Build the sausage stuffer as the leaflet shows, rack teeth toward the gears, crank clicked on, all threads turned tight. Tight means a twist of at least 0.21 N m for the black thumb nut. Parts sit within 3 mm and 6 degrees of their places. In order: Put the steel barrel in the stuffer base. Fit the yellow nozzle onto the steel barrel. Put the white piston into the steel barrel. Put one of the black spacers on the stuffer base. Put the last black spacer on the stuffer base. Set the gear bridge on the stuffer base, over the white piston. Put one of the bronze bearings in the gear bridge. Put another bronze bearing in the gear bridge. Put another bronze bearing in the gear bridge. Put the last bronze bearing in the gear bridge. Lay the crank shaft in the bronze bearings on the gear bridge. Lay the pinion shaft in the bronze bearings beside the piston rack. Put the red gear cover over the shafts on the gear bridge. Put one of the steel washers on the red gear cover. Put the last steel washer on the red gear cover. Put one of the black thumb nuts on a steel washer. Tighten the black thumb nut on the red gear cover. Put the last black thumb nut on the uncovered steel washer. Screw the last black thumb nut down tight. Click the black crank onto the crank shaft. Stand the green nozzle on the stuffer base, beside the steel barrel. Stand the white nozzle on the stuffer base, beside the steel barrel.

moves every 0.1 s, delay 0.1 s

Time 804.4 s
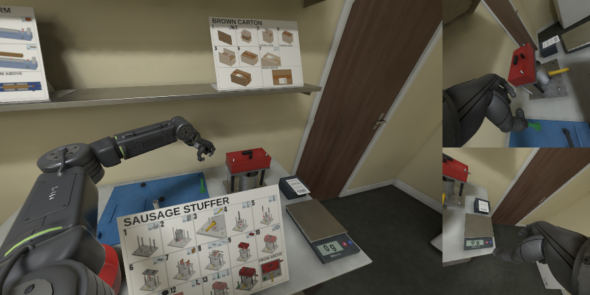C531 R612571291499600500550500587031t551530599i516598599m504548593r491535578l482532559e621548200 L482601390500600500431500427015t514480590i514441591m506463563r492466556l482467550e411559323 E530531

Rt491546469i505513489m501564484r495576494l484567506
Ri503507493m501521489r499535488l491542493
Rt493508495i500500501m500502498r500508494l499511494
Rt496495505i495479516m499477513r501491506l500501499
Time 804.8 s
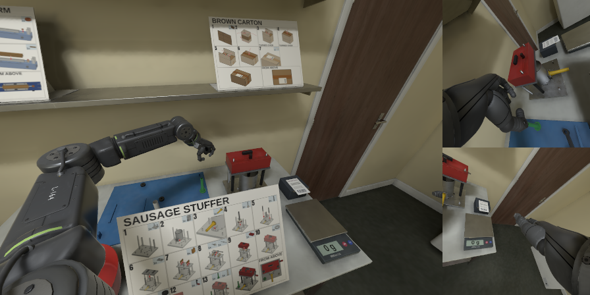C531 R612571291499600500550500587024t551585563i522618584m504624591r486615588l467596578e621548200 L482601390500600500431500427015t514480590i514441591m506463563r492466556l482467550e411559323 E530531

Rt494482510i492451525m500440510r502457513l501484507
Rt485470510i494433517m501420481r505426492l509451503
Rt475463501i498447505m502441462r505432466l514440479
Rt477469495i500471498m501474466r501464457l511457465
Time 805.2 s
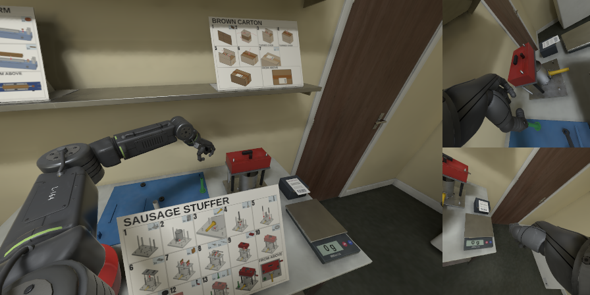C531 R612571291499600500550500587000t539564574i514561608m504549590r492554593l473561586e621548200 L482601390500600500431500427015t514480590i514441591m506463563r492466556l482467550e411559323 E530531

Rt483480494i500493499m501495486l507485472
Rt493492498i500497499m501498494r501499490
Rt497498498i500497499m500500495r501500496l501500496
R496504504500498499500t498498498r500500498l500501497 L502494494500499500500
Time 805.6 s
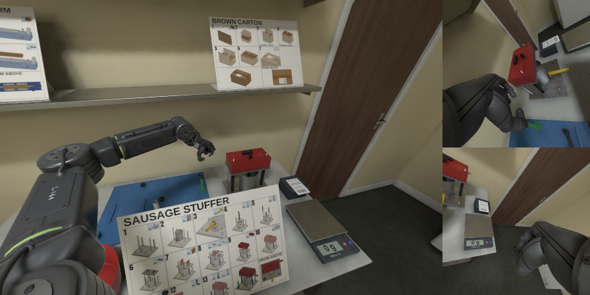C531 R612571291499600500550500587000t520539569i514543605m505537565r491534557l481532553e621548200 L482601390500600500431500427015t514480590i514441591m506463563r492466556l482467550e411559323 E530531

R491511511500495497500 L505486485500497500500
R485520521499491495500e500492519 L509476474500495500500
R479528530499487493500e499489528 L513467464500493500500
R476532536499485491500e498491536 L516460458500491500500
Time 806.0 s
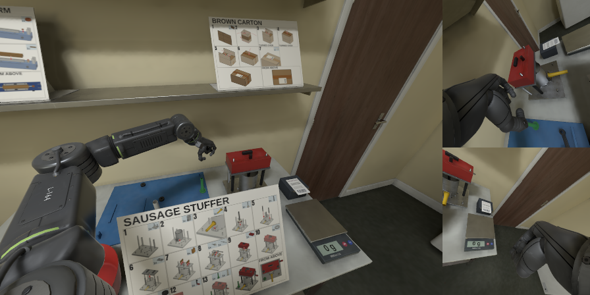C531 R609575295503600500545499589000t518537567i514541605m505537562r491534555l481533550e622548202 L484596385500600500434500425015t514480590i514441591m506463563r492466556l482467550e409558322 E530531

R474535539499483491500e498497540 L518457454500490500500
R473537540499483491500 L518456453500490500500
R473538540499482491500 L518456453499490500500
R473538540499482491500 L517459456499491500500e509480504
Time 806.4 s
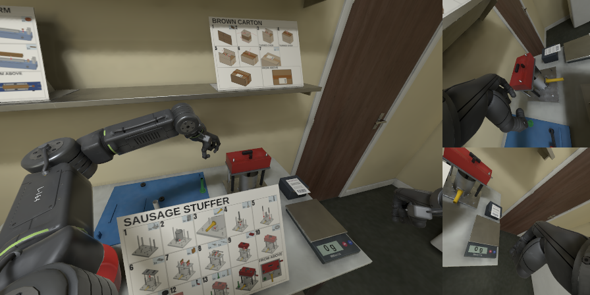C531 R601587308513599499528497596000t518537567i514540605m505537562r491534555l481533550e621545214 L490583371500600501442501418015t514480590i514441591m506463563r492466556l482467550e408555321 E530531

R473537540499482490500 L515464461499492500500e509476503
R474534537499484491500 L510474472e507478501
R477530532500486492500 L505485483500497500500
R483522523500490495500 L502493492
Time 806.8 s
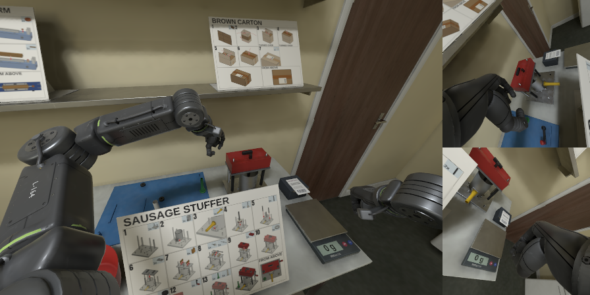C532 R593598321523597500509498600000t518537567i514540605m505537562r491534555l481533550e618548229 L494572360500600500449500414015t514480590i514441591m506463563r492466556l482467550e410548321 E530531

hold
hold
hold
hold
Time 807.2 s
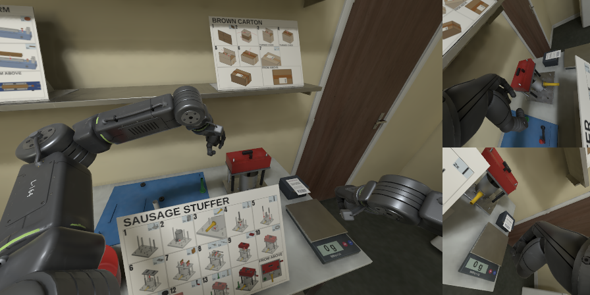C532 R590602325526596501502498600000t518537567i514540605m505537562r491534555l481533550e616550236 L495571358500600500450500414015t514480590i514441591m506463563r492466556l482467550e411546321 E530531

hold
hold
hold
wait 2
R501499499 B501499502
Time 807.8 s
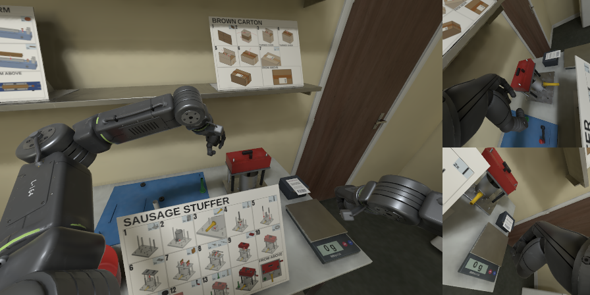C532 R590603325526596502502498600000t518537567i514540605m505537562r491534555l481533550e616550236 L495571359500600500450500414015t514480590i514441591m506463563r492466556l482467550e411546321 E530531

B505492511
R501500499 B513481527
B522471544
R506502499500500500500 B529463557
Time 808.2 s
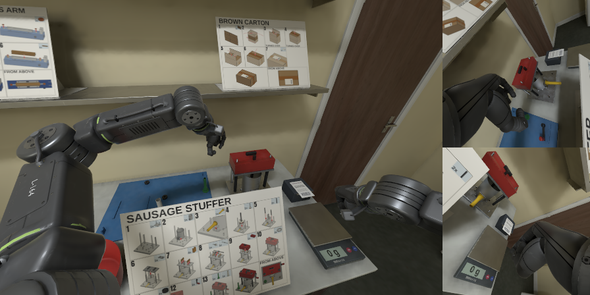C531 R592602326527596502502497600000t518537567i514540605m505537562r491534555l481533550e617550234 L495571359501600500450501414015t514480590i514441591m506463563r492466556l482467550e413546323 E530531

B533458563
B533458563
B529463556
B522471545
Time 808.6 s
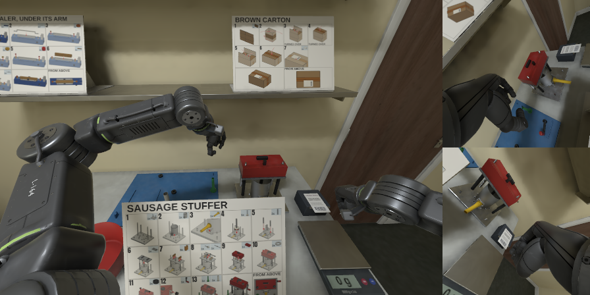C531 R590603326526596502502498600000t518537567i514540605m505537562r491534555l481533550e612550233 L494571359500600500450500414015t514480590i514441591m506463563r492466556l482467550e409546323 E530531

B513481528
B506491513
B504489514
B508477529
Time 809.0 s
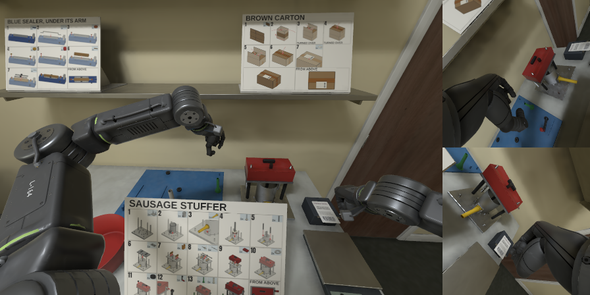C532 R590602325527596502502498600000t518537567i514540605m505537562r491534555l481533550e615550235 L494571358500600500450500414015t514480590i514441591m506463563r492466556l482467550e410546321 E530531

B513463546
B517454557
B520449562
B520450561
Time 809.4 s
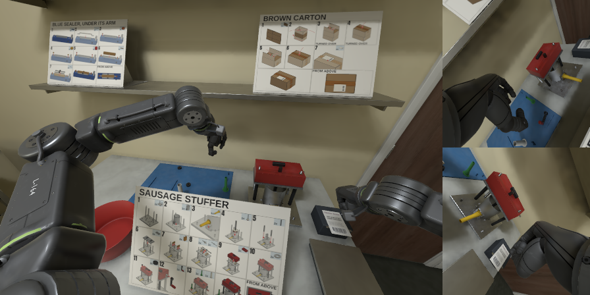C531 R592603325527596502502498600000t518537567i514540605m505537562r491534555l481533550e615550233 L496571358500600500450500414015t514480590i514441591m506463563r492466556l482467550e412546324 E530531

B516457554
B512468541
B507482523
B502491512
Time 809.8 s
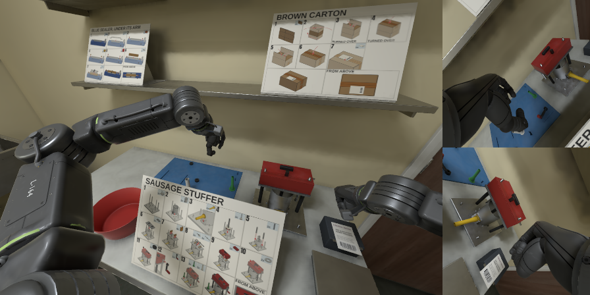C531 R590603326526596502502497600000t518537567i514540605m505537562r491534555l481533550e614550236 L494571359500600500450500414015t514480590i514441591m506463563r492466556l482467550e409546322 E530531

B501486517
B503472534
B505459550
L510498495500500501500 B506450560
